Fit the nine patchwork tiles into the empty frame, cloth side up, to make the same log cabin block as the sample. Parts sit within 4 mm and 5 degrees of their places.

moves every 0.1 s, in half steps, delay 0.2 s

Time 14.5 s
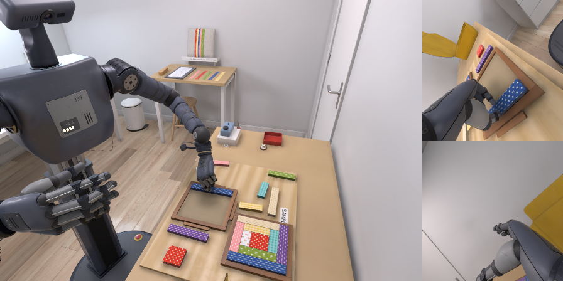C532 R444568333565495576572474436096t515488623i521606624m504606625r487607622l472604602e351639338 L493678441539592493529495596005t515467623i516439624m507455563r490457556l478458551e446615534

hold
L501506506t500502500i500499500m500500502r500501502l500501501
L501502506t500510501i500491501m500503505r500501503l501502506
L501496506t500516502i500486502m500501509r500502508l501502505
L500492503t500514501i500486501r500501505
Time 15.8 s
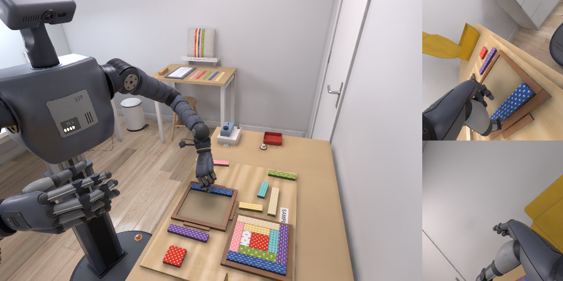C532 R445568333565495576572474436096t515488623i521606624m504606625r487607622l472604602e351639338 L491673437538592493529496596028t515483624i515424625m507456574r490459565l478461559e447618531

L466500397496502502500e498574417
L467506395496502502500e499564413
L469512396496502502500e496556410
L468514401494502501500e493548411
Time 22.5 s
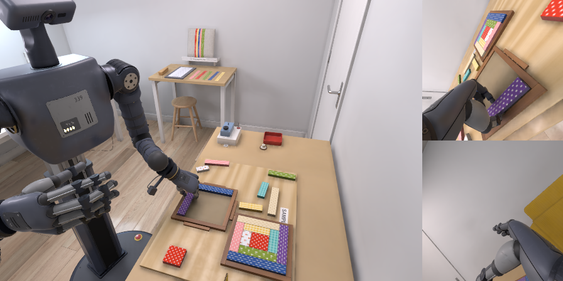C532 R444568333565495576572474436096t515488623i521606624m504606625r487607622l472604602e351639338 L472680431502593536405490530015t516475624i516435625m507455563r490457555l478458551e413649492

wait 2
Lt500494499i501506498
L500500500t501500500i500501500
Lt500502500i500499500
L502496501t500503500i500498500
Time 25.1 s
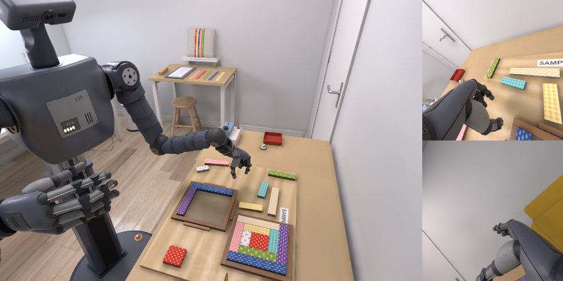C532 R444568333565495576572474436096t515488623i521606624m504606625r487607622l472604602e351639338 L529667450502600492416497446028t515483625i515424626m506457574r490460566l478461559e440647478

L576500528491466486500
L576500525491468486500
L574506527492468484500
L574512527492466484500
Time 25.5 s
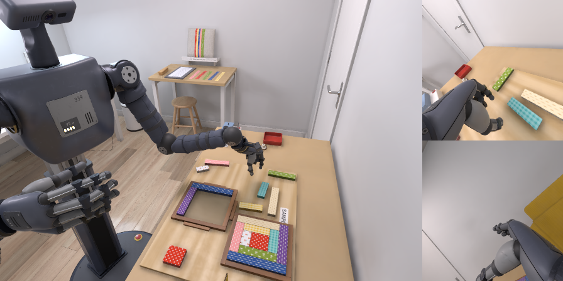C532 R444568333565495576572474436096t515488623i521606624m504606625r487607622l472604602e351639338 L546667456514598486432500427028t515483625i515424626m506457574r490460566l478461559e449643473

L574520527493466483500
L574526527495468484500
L565530522496470485500
L553528519496472485500
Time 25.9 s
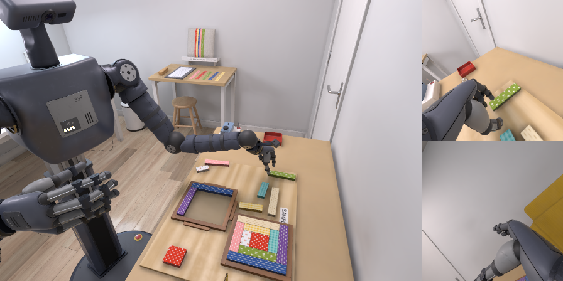C532 R444568333565495576572474436096t515488623i521606624m504606625r487607622l472604602e351639338 L563671462529595486452502412028t515483625i515424626m506457574r490460566l478461559e459638467

L538524513498480489500
L521516508500488493500
L508508503501494496500
hold
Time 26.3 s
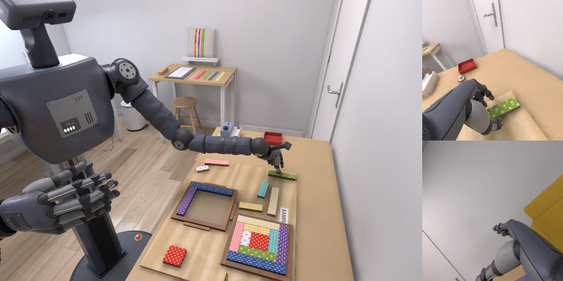C532 R445568333565495576572474436096t515488623i521606624m504606625r487607622l472604602e351639338 L572676465538592489466503406028t515483625i515424626m506457574r490460566l478461559e466632464

hold
hold
L500500500
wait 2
L500512500t500495500i499505500
L500526500t500494500i499506500
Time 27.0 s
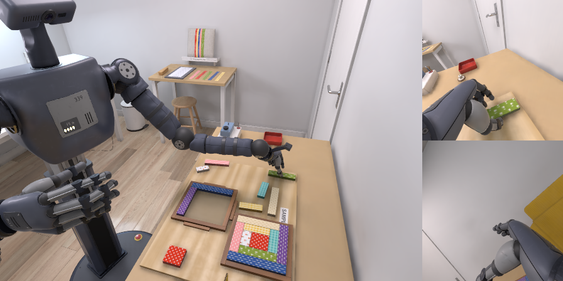C532 R445568333565495576572474436096t515488623i521606624m504606625r487607622l472604602e351639338 L573676465539591490467504406028t515483625i515424626m506457574r490460566l478461559e466632464

L500526500t500494500i500506500
L500518500t500494500i500507500
L500510500t500494500i500507500
Lt500494499i500507499
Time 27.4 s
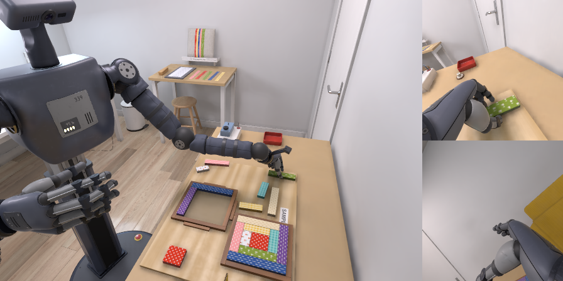C532 R445568333565495576572474436096t515488623i521606624m504606625r487607622l472604602e351639338 L573681465539591490467504406019t515477625i515430626m506457574r490460566l478461559e466632464

Lt500497499i500504499
Lt500493498i501508498m500500499r500500499l501500499
L500494500t501490497i502510497m500500497r500500497l501500497
L497484500
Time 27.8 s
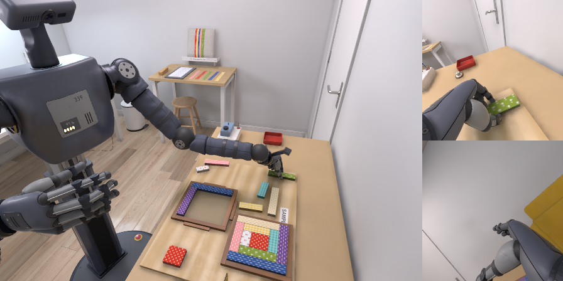C532 R445568333565495576572474436096t515488623i521606624m504606625r487607622l472604602e351639338 L573682465539591490467504406014t515474625i515433626m506457574r490460566l478461559e466631464

L496466499500504500500t501490498m500500497r500500497
L494454498499510502500m500500497r500500497l501499498
L490452497497518500500m500500497l501499498
L482458497497526500500m500500497r500500497l500500498e475524531
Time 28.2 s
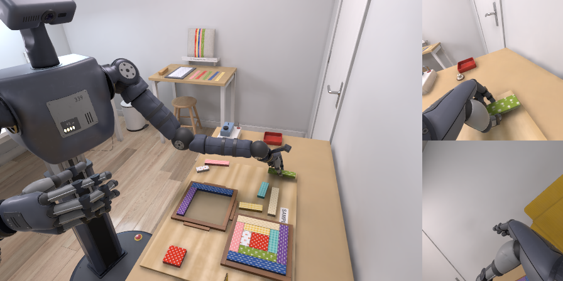C532 R445568333565495576572474436096t515488623i521606624m504606625r487607622l472604602e351639338 L572675465539591488464503407014t515474624i516434625m506456570r490460562l479460556e465633465

L475462494496532502500m500500497r500500497l500500498
L470466491496536502500
L468474489496538502500m500500497r500499497l500499498
L468482489498538503500
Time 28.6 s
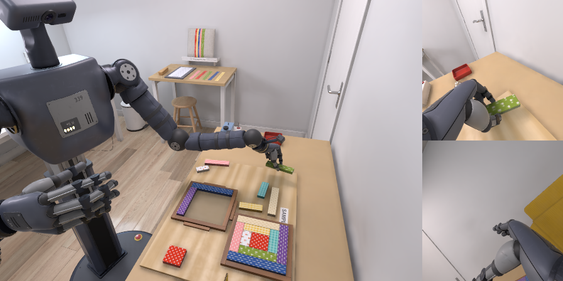C532 R445568333565495576572474436096t515488623i521606624m504606625r487607622l472604602e351639338 L567667463534591478444501417014t515474624i516434625m506456566r491460559l479460553e458638472

L468488489498538503500
L469492492496536502500m500499498r499499499l500499499
L470496491496536502500
L468498489498538503500
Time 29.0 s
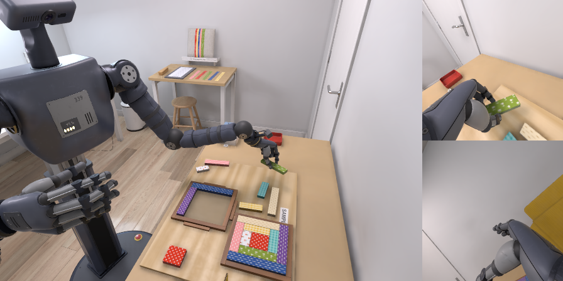C532 R445568333565495576572474436096t515488623i521606624m504606625r487607622l472604602e351639338 L559664460524591468423498437014t515474624i516434625m506456564r490459557l479459552e453641480

L468500489498538503500t502490498r500498499
L469500488496536505500
L469498488498536503500
L469500488499536504500
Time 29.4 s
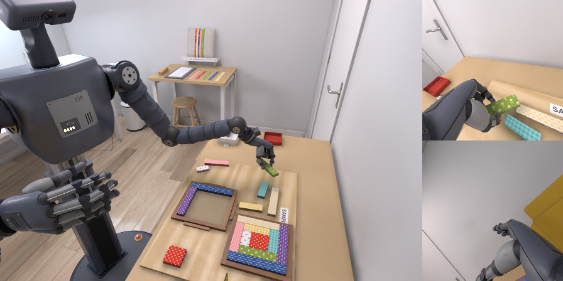C532 R444568333565495576572474436096t515488623i521606624m504606625r487607622l472604602e351639338 L552664457512591461408495460014t515474625i516434625m506455563r490457556l478458551e449642488

L469500488499538504500
L469500488498538503500
L469500488499536504500
L471498486499536504500
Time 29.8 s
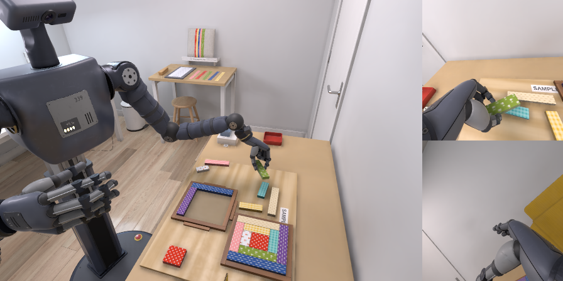C532 R445568333565495576572474436096t515488623i521606624m504606625r487607622l472604602e351639338 L544664455498591459401492488014t516474625i516434625m506455563r490457556l478458551e448641496

L469500485499538504500
L469500488499536504500
L469500488499536504500
L469500485501536506500
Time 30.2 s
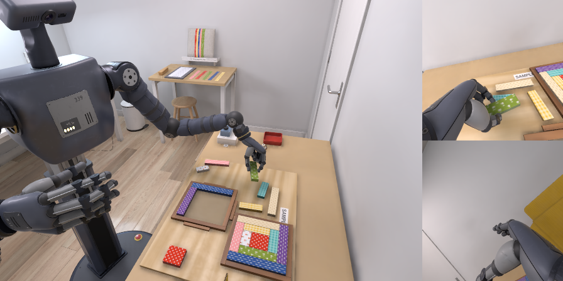C532 R445568333565495576572474436096t515488623i521606624m504606625r487607622l472604602e351639338 L537664452484591462402489515014t516474625i516434625m506455563r490457556l478458551e449638501

L469500485501538506500
L469498485500538503500
L469498485500536503500
L467500484502536504500
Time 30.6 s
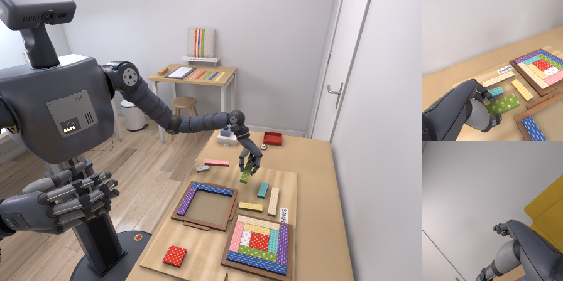C532 R445568333565495576572474436096t515488623i521606624m504606625r487607622l472604602e351639338 L530664449471591469410486542014t516474625i516434625m506455563r490457556l478458551e451636504

L469500485502536504500
L467500484502536504500
L468498482502536504500
L468498482502538504500
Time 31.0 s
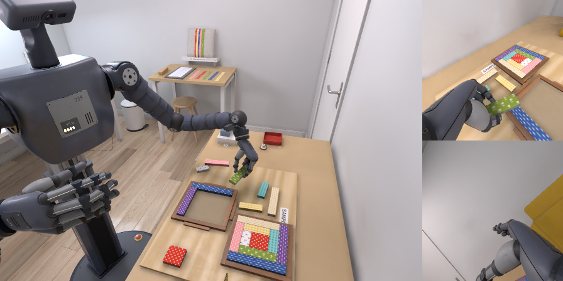C532 R445568333565495576572474436096t515488623i521606624m504606625r487607622l472604602e351639338 L522664446462590480425483564014t516474625i516434625m506455563r490457556l478458551e454634505

L467500484503538502500
L467500484503536502500
L467500484503536502500
L467500484503536502500
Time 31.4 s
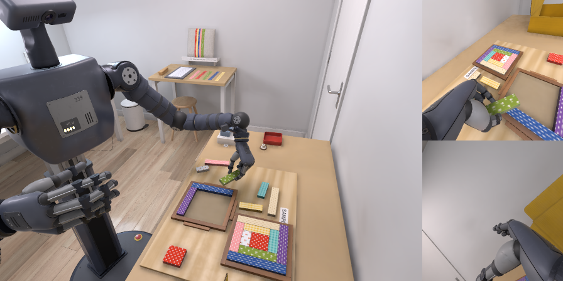C532 R445568333565495576572474436096t515488623i521606624m504606625r487607622l472604602e351639338 L515664443456590494447480582014t516474625i516434625m506455563r490457556l478458551e457632504

L466500483503536502500
L464498481503538502500
L465498484503538502500
L465500484504536501500
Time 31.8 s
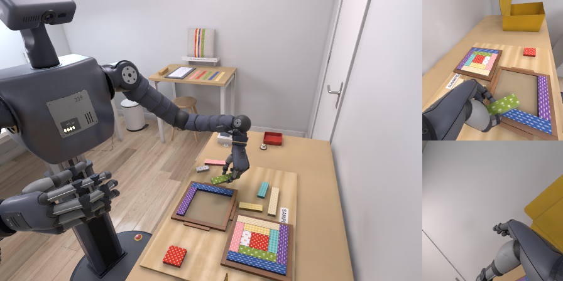C532 R445568333565495576572474436096t515488623i521606624m504606625r487607622l472604602e351639338 L508664439455589509472477593014t516474625i516434625m506455563r490457556l478458551e461631502

L465506484504536501500
L464512481503536500500
L464522481503536500500
L465530484504536501500
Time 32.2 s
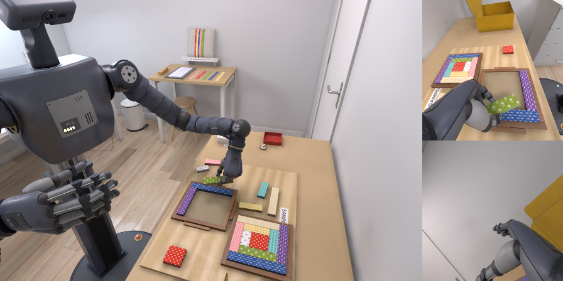C532 R445568333565495576572474436096t515488623i521606624m504606625r487607622l472604602e351639338 L500665437459588523498474597014t516474625i516434625m506455563r490457556l478458551e463630499

L468532487503534502500
L472530487502532501500e507498487
L481526492503522500500e508494496
L491518496501512498500e507494500
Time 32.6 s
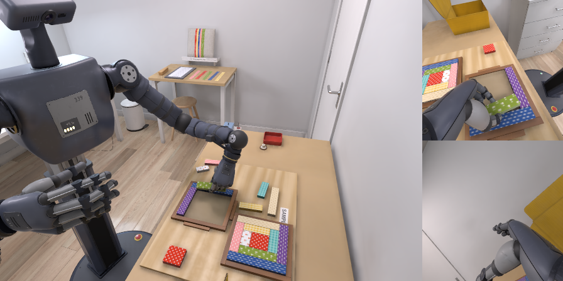C532 R445568333565495576572474436096t515488623i521606624m504606625r487607622l472604602e351639338 L493672434466587535523472593014t516474625i516434625m506455563r490457556l478458551e464631495

L496510499500506500500e503496502
hold
hold
hold
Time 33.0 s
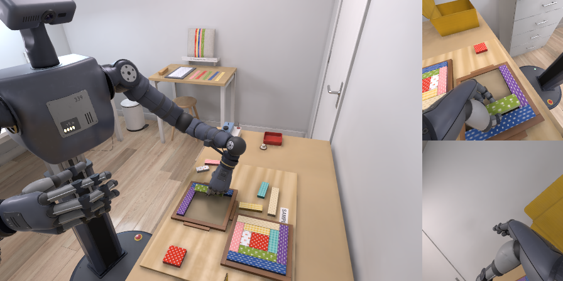C532 R445568333565495576572474436096t515488623i521606624m504606625r487607622l472604602e351639338 L492674433469587538529471591014t516474625i516434625m506455563r490457556l478458551e465630495

L500512497501502498500
L501524496501504498500
L501524496
L501518498500502500500t500490498i501509498
L499510504
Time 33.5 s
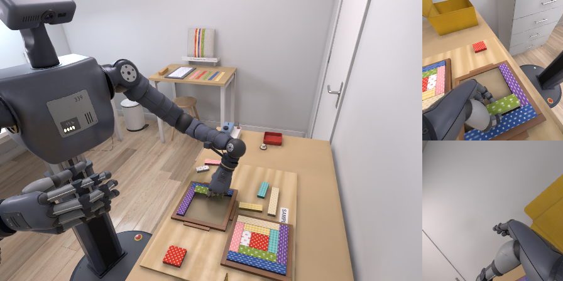C532 R444568333565495576572474436096t515488623i521606624m504606625r487607622l472604602e351639338 L492678433470587539530470590014t516474625i516434625m506455563r490457556l478458551e465630493

L496504509
hold
hold
hold
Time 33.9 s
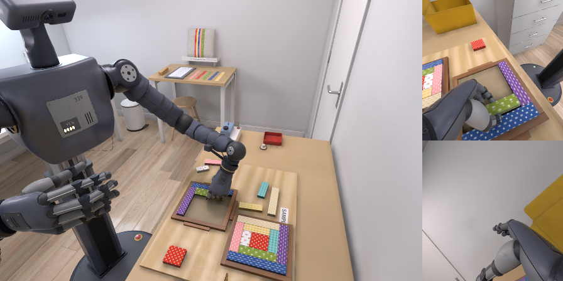C532 R444568333565495576572474436096t515488623i521606624m504606625r487607622l472604602e351639338 L492679434471587539531470590014t515473624i515434625m506455563r490457556l478458551e464631494

Lt500495499i500505499
L497502500t499500500i500501500
Lt500502500i500499500
L499498502t500503500i500497500
L499488502t500504500i500496500
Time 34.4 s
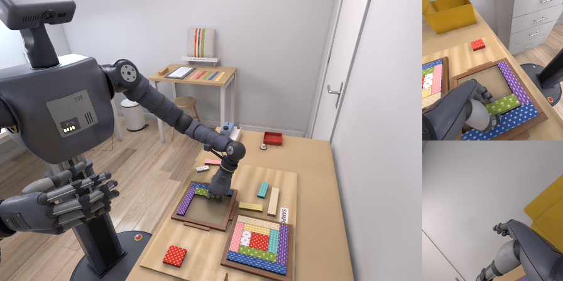C532 R444568333565495576572474436096t515488623i521606624m504606625r487607622l472604602e351639338 L492679434471587539531470590015t515474625i515433626m506455563r490457556l478458551e464631494

L500476500t500507500i500492500m500501503r500501502l500501501
L503470500500496500500m500501506r500504503l501503503
L507470500499492502500m500500507r500501505l500501504
L519474501496482502500m500500506r500501503l500501503
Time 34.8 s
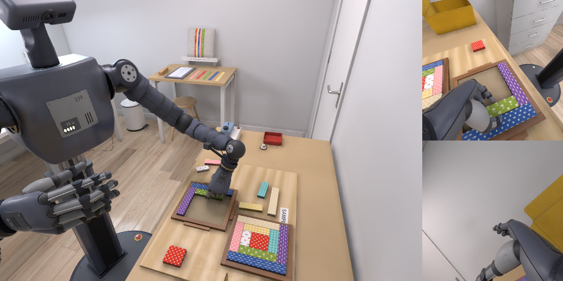C532 R445568333565495576572474436096t515488623i521606624m504606625r487607622l472604602e351639338 L492676434470587539531470590024t515480625i515426626m506456564r490458557l478459552e465630495

L529478504494474501500m500500506r500499505l500500502
L538486505493468500500r500501505l500500503
L544492504492466501500
L548496505492466501500r500500502l500500503
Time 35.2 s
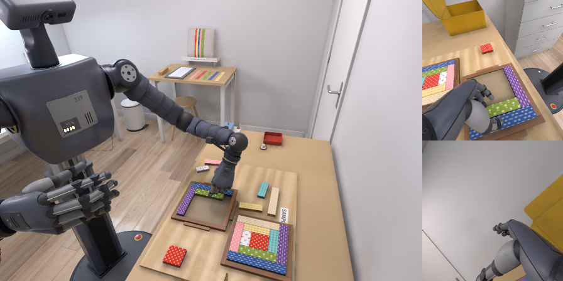C532 R445568333565495576572474436096t515488623i521606624m504606625r487607622l472604602e351639338 L496671434464588531517473595028t515483625i515424626m506456573r490459562l478460555e465629497

L548498505493466500500r500500501
L548500505492464497500r500500501l501500501
L545500506492464497500l501500501
L545500506492466497500
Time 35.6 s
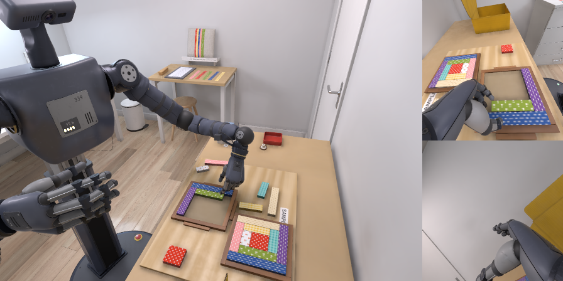C532 R445568333565495576572474436096t515488623i521606624m504606625r487607622l472604602e351639338 L506670434458589516492479597028t515483625i515424626m506456574r490460565l478460559e465629498

L545500506492466497500
L546500504492466497500
L545500506492466497500
L545498506494466495500
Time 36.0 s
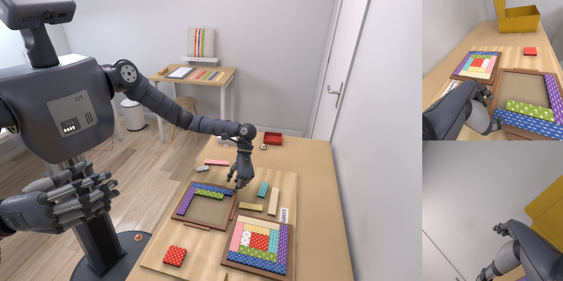C532 R444568333565495576572474436096t515488623i521606624m504606625r487607622l472604602e351639338 L516670435457591499466485593028t515483625i515424626m506456574r490460566l479460559e464629499

L544500504494464495500
L544500504495464494500
L544500504495466494500
L544504504495466494500
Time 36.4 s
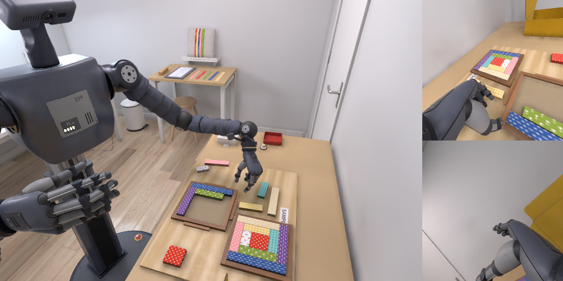C532 R444568333565495576572474436096t515488623i521606624m504606625r487607622l472604602e351639338 L526670435462591483442491581028t515483625i515424626m506456574r490460566l479460559e462630499

L542508503495466494500
L542514503495466494500
L542518503496466492500
L536522501496466492500
